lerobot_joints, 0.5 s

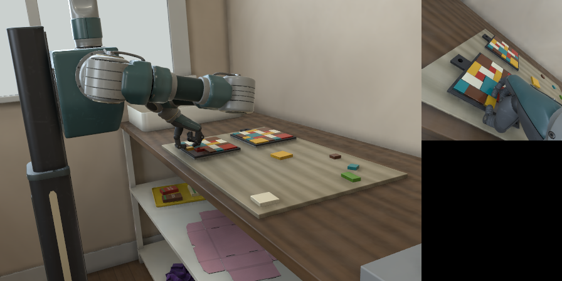R joints 77 3 -100 120 40 -103 119, 362 149 26, 0 6 -100, 100 -4 0, 11, tips 19 29 107, 18 64 108, 7 45 63, -10 43 55, -22 42 51. Torso joints 642. Base. Camera -97 -1101 400, 38 89 -25, 91 -41 -7
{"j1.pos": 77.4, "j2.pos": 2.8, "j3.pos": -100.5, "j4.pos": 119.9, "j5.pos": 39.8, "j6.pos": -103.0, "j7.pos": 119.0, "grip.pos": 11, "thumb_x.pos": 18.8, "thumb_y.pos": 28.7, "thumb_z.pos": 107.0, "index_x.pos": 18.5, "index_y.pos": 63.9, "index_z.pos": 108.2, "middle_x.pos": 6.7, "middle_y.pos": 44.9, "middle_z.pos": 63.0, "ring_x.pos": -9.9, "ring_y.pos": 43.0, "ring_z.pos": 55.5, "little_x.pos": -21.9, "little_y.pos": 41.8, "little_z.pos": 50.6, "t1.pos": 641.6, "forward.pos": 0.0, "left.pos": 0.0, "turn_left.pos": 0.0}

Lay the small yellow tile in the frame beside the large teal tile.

{"j1.pos": 76.4, "j2.pos": 7.8, "j3.pos": -101.0, "j4.pos": 124.1, "j5.pos": 34.1, "j6.pos": -96.1, "j7.pos": 119.0, "grip.pos": 0, "thumb_x.pos": 18.6, "thumb_y.pos": 36.7, "thumb_z.pos": 103.6, "index_x.pos": 19.7, "index_y.pos": 55.0, "index_z.pos": 104.0, "middle_x.pos": 6.7, "middle_y.pos": 45.0, "middle_z.pos": 63.0, "ring_x.pos": -10.0, "ring_y.pos": 43.2, "ring_z.pos": 55.1, "little_x.pos": -21.4, "little_y.pos": 41.3, "little_z.pos": 51.0, "t1.pos": 641.6, "forward.pos": -0.1, "left.pos": -0.2, "turn_left.pos": 0.0}
